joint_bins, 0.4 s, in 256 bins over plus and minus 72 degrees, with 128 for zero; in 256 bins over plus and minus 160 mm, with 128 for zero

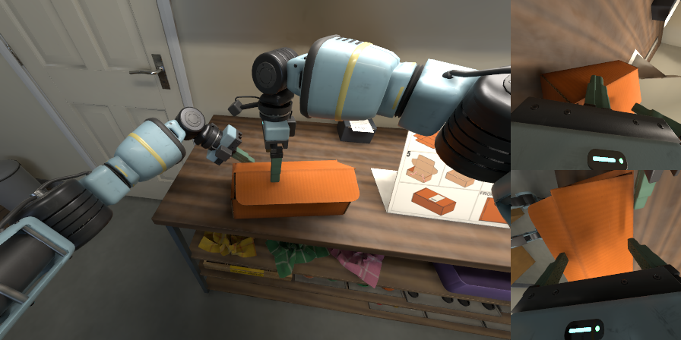R joints 128 6 -101 63 108 -89 -39, 575 -26 986, -7 -2 -100, 99 8 -7, 110. L joints 94 16 -60 52 103 -68 26, 664 36 905, 5 -76 -64, 5 -64 76, 0. Torso joints 409. Base. Camera 195 3 1319, 72 3 -69, 4 -100 0

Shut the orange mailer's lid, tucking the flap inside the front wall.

131 139 126 159 118 141 148 255 128 128 128 128 128 128 128 0 128 128 128 128
